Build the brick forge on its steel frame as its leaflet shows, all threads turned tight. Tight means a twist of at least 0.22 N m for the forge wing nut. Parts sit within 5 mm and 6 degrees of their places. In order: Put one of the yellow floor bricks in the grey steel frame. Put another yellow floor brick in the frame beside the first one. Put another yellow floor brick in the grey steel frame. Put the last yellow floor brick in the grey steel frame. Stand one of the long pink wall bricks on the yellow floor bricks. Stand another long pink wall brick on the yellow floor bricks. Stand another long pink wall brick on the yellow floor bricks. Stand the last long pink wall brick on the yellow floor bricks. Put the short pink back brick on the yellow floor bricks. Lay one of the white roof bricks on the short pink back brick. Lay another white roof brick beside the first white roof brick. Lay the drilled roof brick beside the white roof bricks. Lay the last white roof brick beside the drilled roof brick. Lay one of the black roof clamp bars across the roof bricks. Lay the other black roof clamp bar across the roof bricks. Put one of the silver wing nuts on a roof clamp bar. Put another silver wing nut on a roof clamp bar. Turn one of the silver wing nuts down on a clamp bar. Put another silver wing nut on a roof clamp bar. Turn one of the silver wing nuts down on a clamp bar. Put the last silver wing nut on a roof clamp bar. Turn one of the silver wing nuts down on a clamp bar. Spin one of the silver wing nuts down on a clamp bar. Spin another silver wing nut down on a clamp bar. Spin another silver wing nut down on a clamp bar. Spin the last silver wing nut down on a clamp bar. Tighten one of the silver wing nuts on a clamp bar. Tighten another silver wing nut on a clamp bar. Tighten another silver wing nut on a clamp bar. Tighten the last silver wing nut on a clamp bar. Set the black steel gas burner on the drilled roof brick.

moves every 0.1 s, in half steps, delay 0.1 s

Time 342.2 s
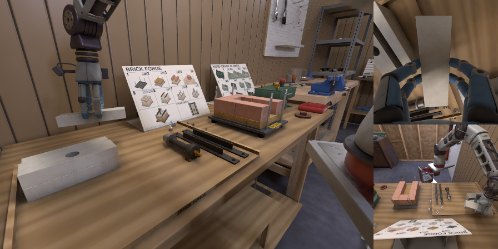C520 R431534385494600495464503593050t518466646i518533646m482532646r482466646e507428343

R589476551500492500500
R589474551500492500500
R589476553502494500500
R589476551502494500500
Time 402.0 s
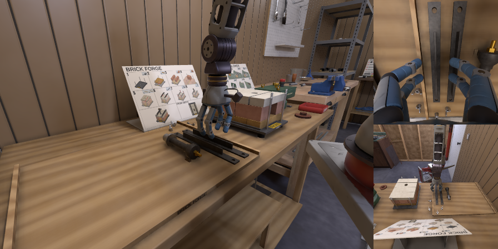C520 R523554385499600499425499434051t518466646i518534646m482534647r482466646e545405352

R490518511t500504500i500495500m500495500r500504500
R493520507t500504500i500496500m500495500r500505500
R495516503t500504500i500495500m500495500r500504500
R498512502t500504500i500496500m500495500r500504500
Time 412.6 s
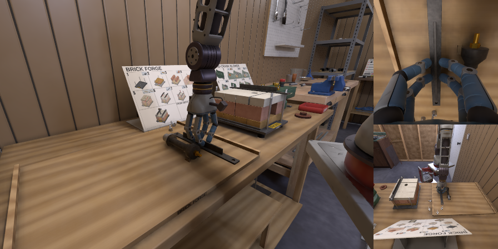C520 R512559379499600499425499434010t519487646i518513647m482513647r482487647e536409350

Rt500504500i500495500m500495500r500505500
Rt500504500i500495500m500495500r500505500
Rt500504501i500499500m500495500r500500499
Rt500505498i500491496m500491496r500509496
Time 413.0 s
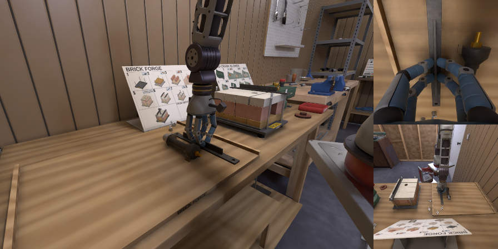C520 R512559379499600499425499434002t519490647i518509648m482509647r482490648e536409350

Rt500515492i500476487m500477487r500524487
Rt500524485i500465476m500465476r500536477
Rt500525483i500463473m500463473r500538473
Rt500524484i500464474r500537474
Rm500464474
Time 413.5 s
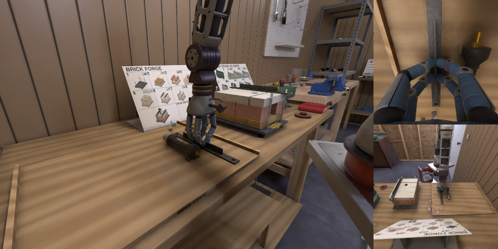C520 R512559379499600499425499434000t519493645i518507646m482507646r482492646e536409351

Rt500524485
hold
hold
R500496502
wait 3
R507474507
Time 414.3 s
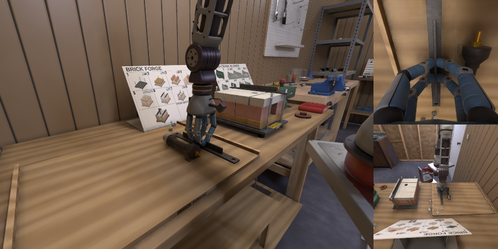C520 R512559379499600499425499434000t519493645i518507646m482507646r482492646e536409351

R516448517
R535436536
R548438554
R558438566
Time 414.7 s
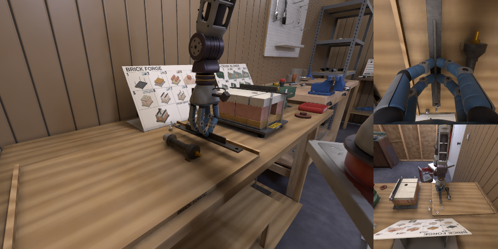C520 R517549385499600499425499434000t519493645i518507646m482507646r482492646e547402347

R560442568
R562446569
R562446567
R560446568
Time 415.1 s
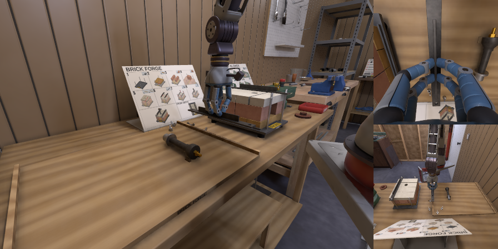C520 R531537400499600499425498434000t519493645i518507646m482507646r482492646e558398348

R560446568
R560446568
R562444569502502498500
R561448571
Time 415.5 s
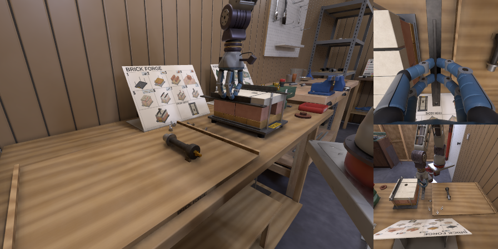C520 R544525415499600499425499434000t519493645i518507646m482507646r482492646e566397349

R560456568
R548472556
R536486540
R519494521
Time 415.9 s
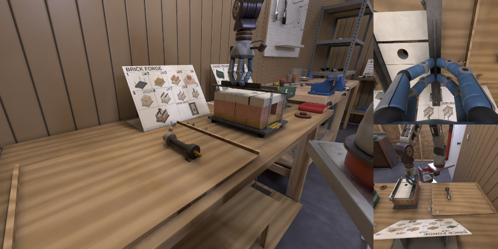C520 R556517428499600500424499435000t519493645i518507646m482507646r482492646e571399353

hold
R498498500
hold
R500498500
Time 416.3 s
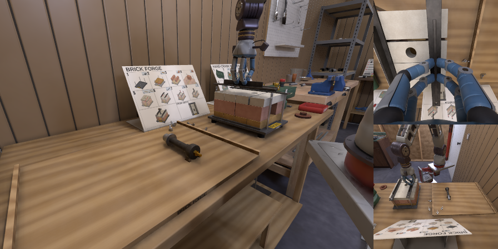C520 R558517430499600500424500434000t519493645i518507646m482507646r482492646e571399353

hold
R500498500i500464475m500463473r500536475
R500500500
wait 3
R500500500
R498504500498498502500
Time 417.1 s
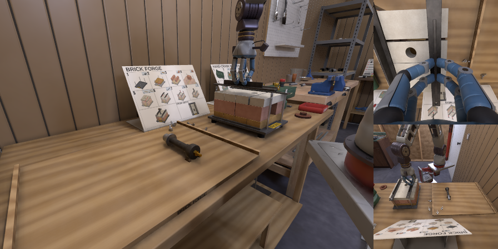C520 R558518430499600500424500435000t519493645i518507646m482507646r482492646e571399353

R498508500
R500508500
R500508498
R500510498
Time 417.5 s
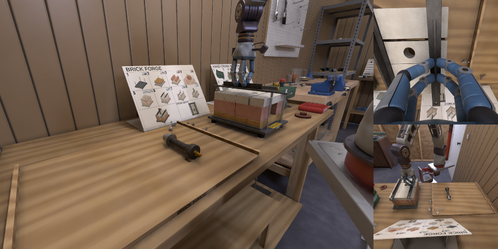C520 R557520430499600499425498434000t519493645i518507646m482507646r482492646e571400355

R500510500
R500508500
R500508500
R500508500
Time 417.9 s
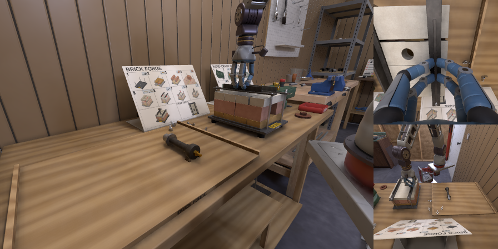C520 R557522430499600499425498434000t519493645i518507646m482507646r482492646e571401356

R500510500
R500510500
R500508500
R500504500
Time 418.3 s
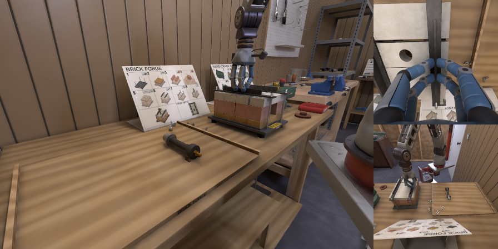C520 R557525430499600499425498434000t519493645i518507646m482507646r482492646e571402357

R500504500
hold
R500498500
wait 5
R500496500t500520488i500470481m500469479r500530482
Rt500508497i500488495m500487494r500512495
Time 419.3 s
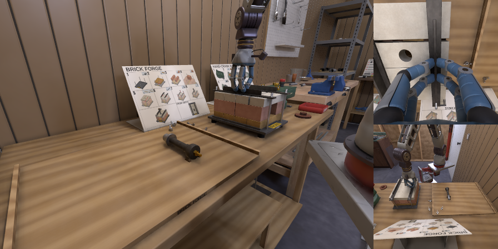C520 R557525430499600499425498434000t519493645i518507646m482507646r482492646e571402357

R500492500t500499500i500500501m500500501r500501500
R502486498i500501500m500501500r500500499
R509472495t500500499r500500499
R522464489t500500499i500500499m500500499r500500499
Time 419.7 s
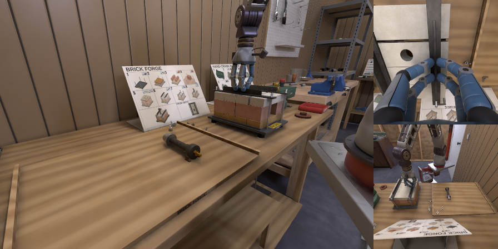C520 R558521429499600499425499434002t519491646i518509647m482509647r482491646e571400355

R552474476t500497500i500503499m500503499r500497500
R579492464t500492501i500508500m500508500r500493501
R590502458t500490501i500511500m500511500r500490500
R590506456500500498500r500492500
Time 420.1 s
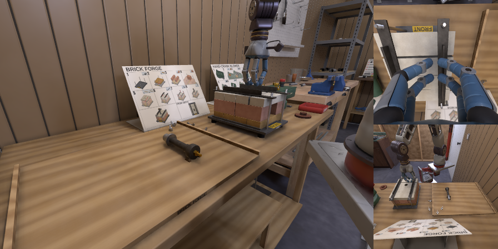C520 R573518423498600499425498434015t519484646i518515646m482515646r482485646e578396348

R588516456r500495500
R584526459
R568532468
R550532478
